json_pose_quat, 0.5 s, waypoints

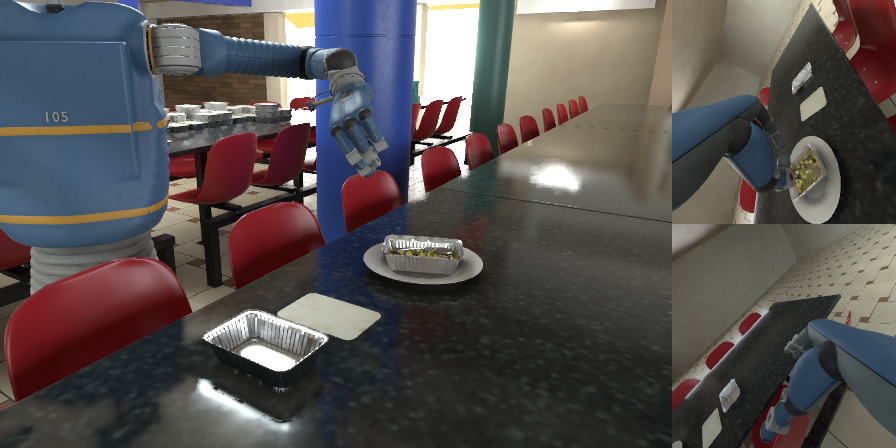R 655 -53 1016, 12 87 -48, 96 -22 -16, 154, tips 26 -17 196, 37 167 199, 7 168 200, -22 168 194. L 419 740 969, 29 42 -86, -91 41 -10, 7, tips 30 -52 176, 32 -99 178, 11 -70 120, -18 -64 107. Camera 1534 434 1228, -93 18 -31, 19 98 0
{"right": {"position": [0.655, -0.053, 1.016], "rotation": [0.372, -0.696, -0.503, -0.352], "gripper": 0.154, "thumb": [0.026, -0.017, 0.196], "index": [0.037, 0.167, 0.199], "middle": [0.007, 0.168, 0.200], "ring": [-0.022, 0.168, 0.194]}, "left": {"position": [0.419, 0.740, 0.969], "rotation": [0.242, -0.534, 0.804, 0.098], "gripper": 0.007, "thumb": [0.030, -0.052, 0.176], "index": [0.032, -0.099, 0.178], "middle": [0.011, -0.070, 0.120], "ring": [-0.018, -0.064, 0.107]}}

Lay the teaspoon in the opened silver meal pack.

{"left": {"position": [0.420, 0.739, 0.968], "thumb": [0.030, -0.051, 0.176], "index": [0.031, -0.099, 0.178], "middle": [0.010, -0.070, 0.120]}}
